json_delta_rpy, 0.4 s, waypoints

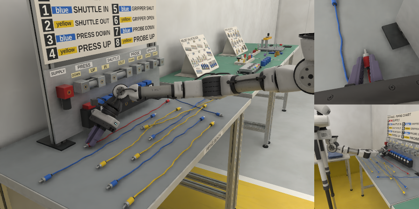R 943 236 17, 19 69 -70, 98 -15 12, 14. Base. Camera 231 880 488, 50 -80 -33, -85 -53 -3

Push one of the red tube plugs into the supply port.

{"arm": {"position": {"x": -15.8, "y": 1.1, "z": 35.4}, "rotation": {"roll": 0.3, "pitch": 0.3, "yaw": -4.4}, "grip": 0.00}}
